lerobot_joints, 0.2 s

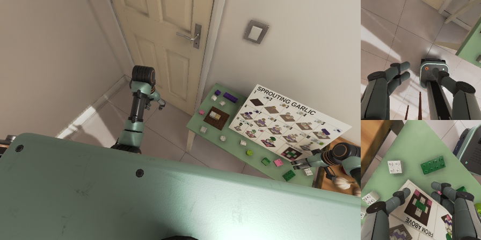R joints -14 53 78 56 -69 -123, 335 -571 813, 0 1 -100, -37 93 1, 42, tips 0 -30 145, 12 29 146, -12 29 146. L joints 11 -3 100 -4 -111 89, 467 219 914, 0 0 -100, 0 -100 0, 44, tips 0 31 146, 12 -30 147, -12 -30 147. Torso joints 821. Base. Camera 113 9 1561, 43 8 -90, 19 -98 0
{"right_j1.pos": -13.6, "right_j2.pos": 53.0, "right_j3.pos": 77.7, "right_j4.pos": 56.4, "right_j5.pos": -69.3, "right_j6.pos": -122.6, "right_grip.pos": 33, "right_thumb_x.pos": 0.0, "right_thumb_y.pos": -30.1, "right_thumb_z.pos": 145.2, "right_index_x.pos": 11.5, "right_index_y.pos": 28.5, "right_index_z.pos": 146.1, "right_middle_x.pos": -11.5, "right_middle_y.pos": 28.8, "right_middle_z.pos": 146.5, "left_j1.pos": 11.2, "left_j2.pos": -3.4, "left_j3.pos": 100.1, "left_j4.pos": -3.6, "left_j5.pos": -111.2, "left_j6.pos": 89.4, "left_grip.pos": 35, "left_thumb_x.pos": 0.0, "left_thumb_y.pos": 31.3, "left_thumb_z.pos": 145.7, "left_index_x.pos": 11.5, "left_index_y.pos": -29.7, "left_index_z.pos": 146.6, "left_middle_x.pos": -11.5, "left_middle_y.pos": -29.7, "left_middle_z.pos": 146.6, "t1.pos": 821.2, "forward.pos": 0.0, "left.pos": 0.0, "turn_left.pos": 0.0}

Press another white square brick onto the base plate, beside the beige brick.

{"right_j1.pos": -11.7, "right_j2.pos": 54.4, "right_j3.pos": 68.4, "right_j4.pos": 60.3, "right_j5.pos": -66.5, "right_j6.pos": -131.1, "right_grip.pos": 33, "right_thumb_x.pos": 0.0, "right_thumb_y.pos": -30.3, "right_thumb_z.pos": 144.8, "right_index_x.pos": 11.5, "right_index_y.pos": 28.7, "right_index_z.pos": 146.0, "right_middle_x.pos": -11.5, "right_middle_y.pos": 28.5, "right_middle_z.pos": 146.4, "left_j1.pos": 11.2, "left_j2.pos": -3.4, "left_j3.pos": 100.1, "left_j4.pos": -3.6, "left_j5.pos": -111.2, "left_j6.pos": 89.4, "left_grip.pos": 36, "left_thumb_x.pos": 0.0, "left_thumb_y.pos": 31.2, "left_thumb_z.pos": 145.8, "left_index_x.pos": 11.5, "left_index_y.pos": -29.8, "left_index_z.pos": 147.0, "left_middle_x.pos": -11.5, "left_middle_y.pos": -29.8, "left_middle_z.pos": 147.0, "t1.pos": 821.2, "forward.pos": 0.0, "left.pos": -0.1, "turn_left.pos": 0.0}
